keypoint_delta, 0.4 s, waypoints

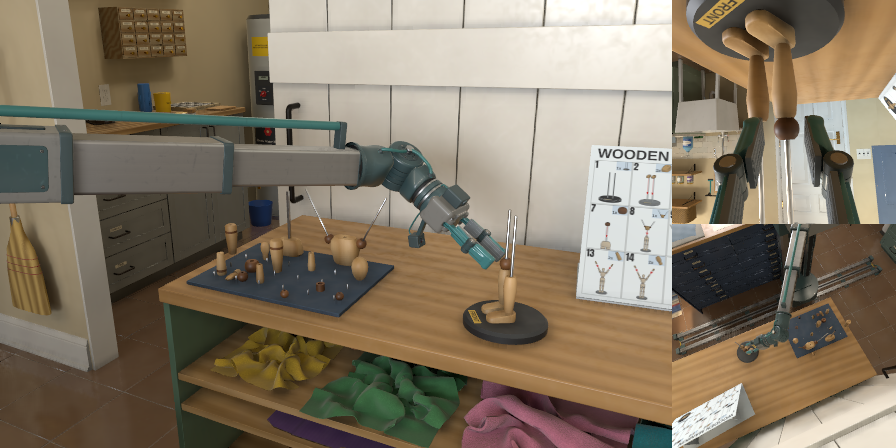R 257 357 946, 63 57 -52, 64 -1 77, 30. Base. Camera 474, 0 30 95, 100 2 0

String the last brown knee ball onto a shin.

R346489551490526518485528522 B500500500
